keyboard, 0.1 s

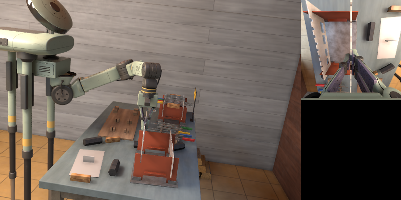R 27 456 1252, 0 100 0, -100 0 3, 3. Base. Camera 659, 3 26 96, 99 -11 0

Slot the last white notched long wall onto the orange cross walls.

> f7 x3
